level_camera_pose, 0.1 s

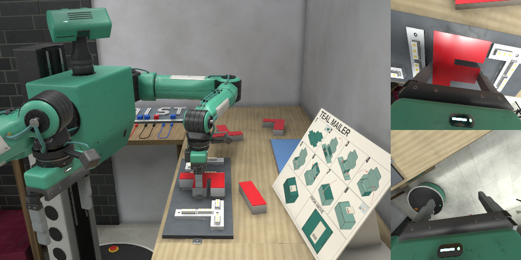R -260 384 603, 0 100 0, -36 0 -93, 110. L -7 563 1068, 0 100 0, -8 0 -100, 102. Base. Camera 606, -1 34 94, 100 4 0
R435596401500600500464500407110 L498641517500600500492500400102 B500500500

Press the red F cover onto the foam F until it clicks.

L498643517500600500492500400092
